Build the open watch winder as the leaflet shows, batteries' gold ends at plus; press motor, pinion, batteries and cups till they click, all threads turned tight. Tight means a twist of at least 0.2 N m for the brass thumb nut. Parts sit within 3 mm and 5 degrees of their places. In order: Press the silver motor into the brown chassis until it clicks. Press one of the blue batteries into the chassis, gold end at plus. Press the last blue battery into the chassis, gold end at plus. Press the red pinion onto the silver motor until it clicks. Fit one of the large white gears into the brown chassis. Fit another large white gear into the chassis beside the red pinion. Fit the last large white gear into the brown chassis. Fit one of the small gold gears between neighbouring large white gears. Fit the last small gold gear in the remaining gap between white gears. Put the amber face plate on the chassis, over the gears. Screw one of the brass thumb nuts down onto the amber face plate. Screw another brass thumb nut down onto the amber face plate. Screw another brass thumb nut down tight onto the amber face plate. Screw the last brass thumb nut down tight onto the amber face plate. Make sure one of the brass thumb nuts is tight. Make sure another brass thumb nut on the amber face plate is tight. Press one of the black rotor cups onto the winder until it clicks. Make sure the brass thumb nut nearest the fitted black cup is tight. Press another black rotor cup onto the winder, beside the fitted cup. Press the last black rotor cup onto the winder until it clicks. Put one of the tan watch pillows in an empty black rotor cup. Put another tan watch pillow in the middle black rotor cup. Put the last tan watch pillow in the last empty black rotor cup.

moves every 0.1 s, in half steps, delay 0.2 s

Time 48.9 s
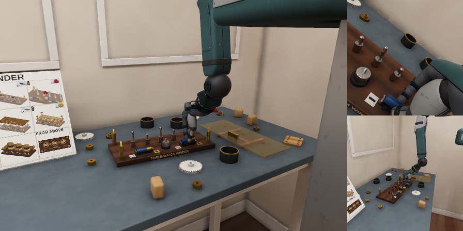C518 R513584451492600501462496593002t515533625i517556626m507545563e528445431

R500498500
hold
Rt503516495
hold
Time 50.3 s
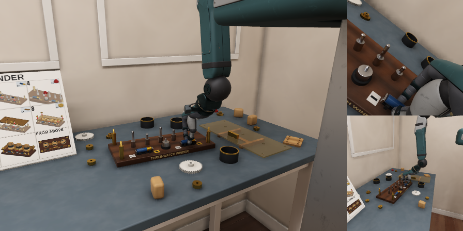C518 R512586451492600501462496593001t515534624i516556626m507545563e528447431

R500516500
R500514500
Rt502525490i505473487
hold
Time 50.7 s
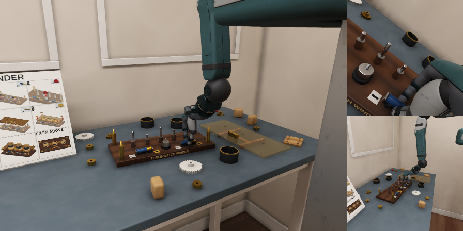C518 R512586451492600501462496593001t515534624i516556626m507545563e528447431

hold
R500506500t502515495i503483494
R500500500t500503499i500497499
R500500500t500498500i499502500
Rt500497500i499504500
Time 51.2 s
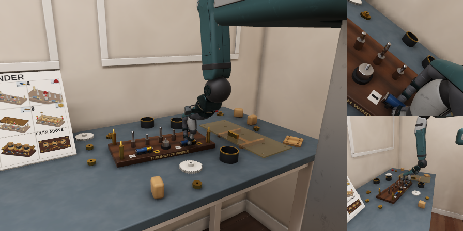C518 R512586451492600501462496593002t515534624i517556626m507545563e528447431

Rt500493500i498510499m500500502
Rt500493500i498510499m500499505
Rt500496500i499506499m500499504
Rt500501500i500501500m500499507
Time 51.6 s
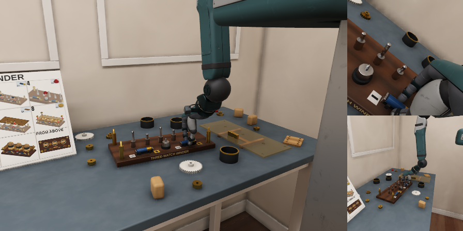C518 R512586451492600501462496593010t515528624i516562626m507545564e528447431

R500496500
R500482500m500500505
R500466498
R503454494t500501500m499500502
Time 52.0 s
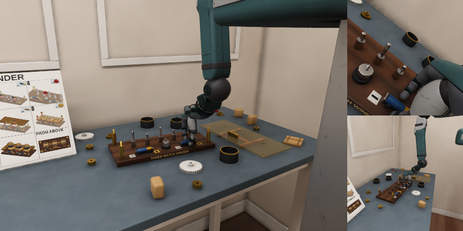C518 R512585451492600501462496593012t515527624i515566626m507543571e528445431

R506448489
R511450483
R511460479
R508478487
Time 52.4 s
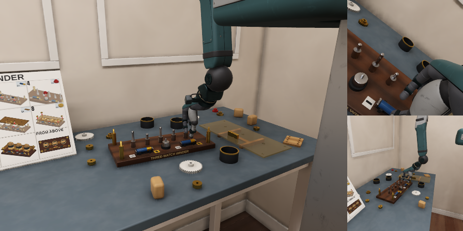C518 R513575449492600501462496593011t515528624i515566626m506543574e529435430

R503492494
hold
hold
hold
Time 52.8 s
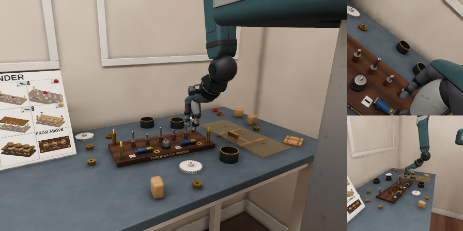C518 R515571447492600501462496593011t515528624i515566626m506543574e529432430

Rt500496501i500506501m500500505
Rt500484502i500519502m499504521
Rt500470501i502530501m499527543
Rt500465498i505531498m499552545
Rt500473496i504522496m501553529
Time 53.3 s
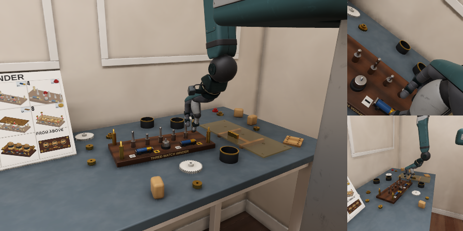C518 R515571447492600501462496593026t515520626i515578628m505544587e529432430

Rt500486497i503511497m501536509
Ri505505499m502520501
Ri504504499m501510500
R500496500t500510502i503495501m500492500
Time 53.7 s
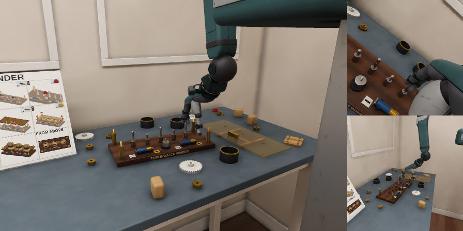C518 R515571447492600501462496593096t515489623i520603625m506599625e529432430

R500480500t500516502i501487501m500489500
R500462500t500515501i500487501m500489500
R500442500t500510500i500490500m500489500
R500430500t500509499i500490499m500489499
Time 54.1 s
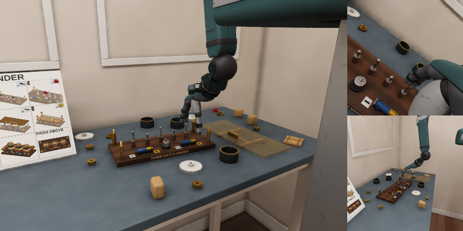C518 R514568447492600501462496593081t515499625i524595626m506595626e529428429

R500430500t500511500i500490500m500488500
R500440500t500512500i500490500m500488500
R500464500t500511500i500488500m500488500
Rt500509500i500488500m500488500
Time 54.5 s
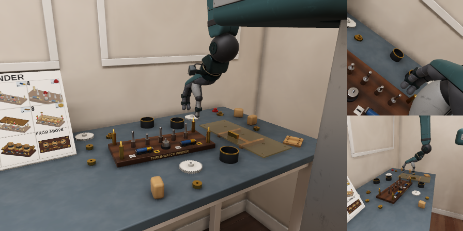C518 R515556447492600501462496593059t515510624i524584625m506584625e531416425

Rt500509500i500488500m500495500
Rt500504500i500494500m500495500
Rt500504500i500496500m500497500 B500500499
Ri500498499m500498499 B500500490
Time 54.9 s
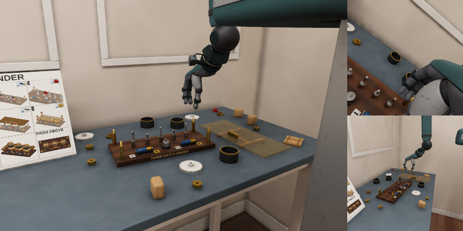C518 R514551447492600501462496593031t515523625i524569626m506570625e532412423

Rt501510498i500494499m500495499 B500500474
R502500502t501504499i500498499m500498499 B500500460
R504500502t500501500i500501501m500500501 B500500459
Rt500497501i500503501 B500500471
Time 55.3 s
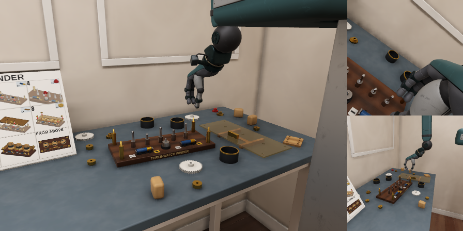C518 R520551449492600501467496594021t515529624i524564625m506566625e538412426

B503500486
R496500498 B513500491
Rt500499500 B529500484
B543499474
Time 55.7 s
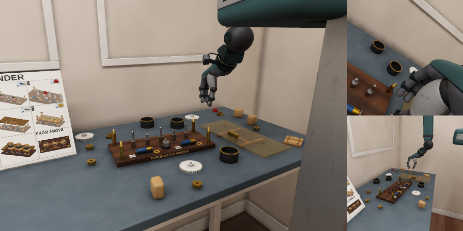C518 R528551453492600502474496597024t515528624i524566626m506567626e543412430

R504504510 B550499468
B549499469
B541499474
R500496494500500500500 B527499482
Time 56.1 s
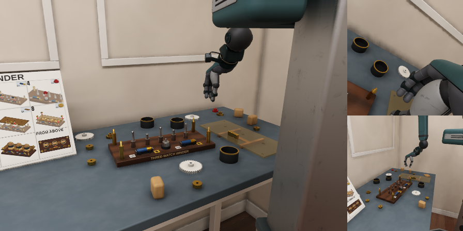C518 R536552476492600502482497598025t515527624i524566626m506567626e549412451

R498498496 B511500493
hold
hold
hold
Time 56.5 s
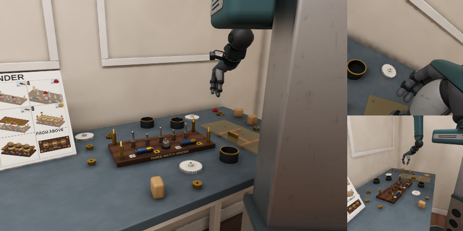C518 R541551487492600502486497599025t515527624i524566626m506567626e552412459

R502502504
hold
hold
hold
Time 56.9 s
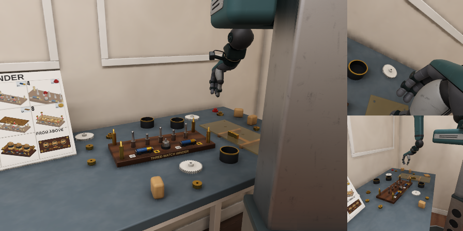C518 R541551486492600502486497599025t515527624i524566626m506567626e552412459

R500504500
R500516502e500516500
R500530500e500530498
R500544498e500544500
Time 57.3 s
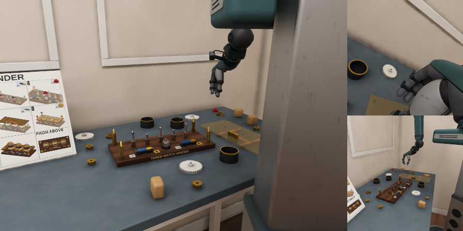C518 R541552486492600502486497599025t515527624i524566626m506567626e552413459

R500552500e498552504
R500550502e498550504
R500544500e500544502
R500540500e500540500
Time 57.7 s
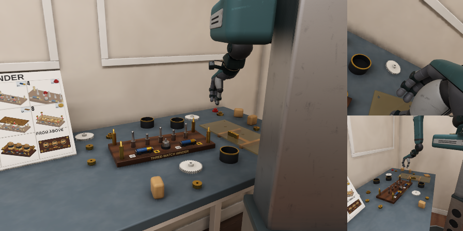C518 R541562486492600502486497599025t515527624i524566626m506567626e552424460

R500538500e500538498
R500542500e500542500
R502542500e500542500
R500542500e500542500
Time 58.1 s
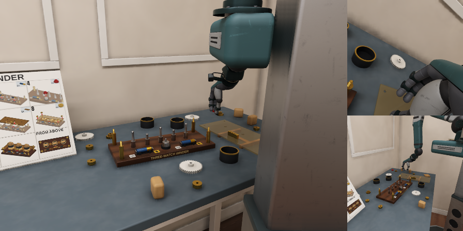C518 R541571486492600502486497599025t515527624i524566626m506567626e552433460

R500536500e500536498
R500526500e501526494
hold
hold
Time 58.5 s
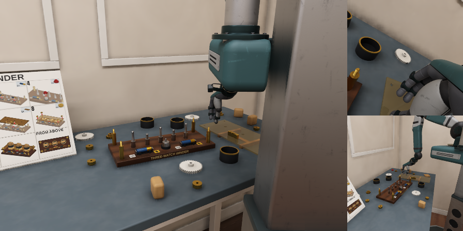C518 R541579486492600502486497599025t515527624i524566626m506567626e552440459

hold
hold
hold
R500500522
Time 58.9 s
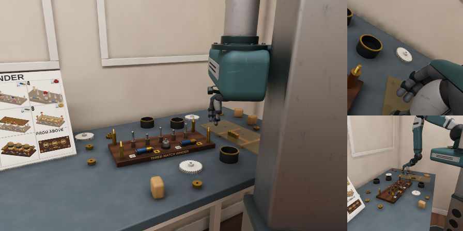C518 R541580486492600502486497599025t515527624i524566626m506567626e552441459

R503498548500502498500
R505496572
R506496588500502498500
R509496598500504498500
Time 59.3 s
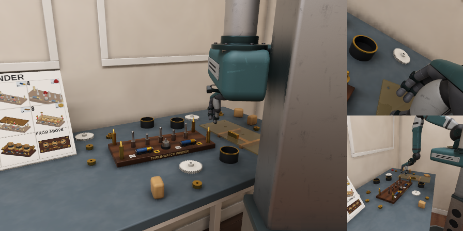C518 R541580495493600502487497599025t515527624i524566626m506567626e554440459

R512494599500504498500
R516494601500504496500
R518494601
R522494600500504498500
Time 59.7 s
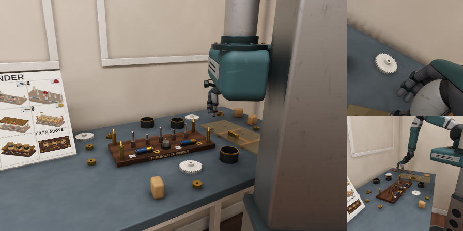C518 R543579516495600501489498599025t515527624i524566626m506567626e557443461

R524496600500504498500
R528496600500504498500
R532494597500504498500
R532494597500504498500
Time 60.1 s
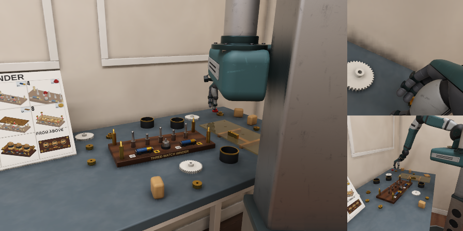C518 R548578538497600500492499600025t515527624i524566626m506567626e561450464

R533494595502502498500
R535496589502502498500
R534498579500502498500
R526508558500502498500
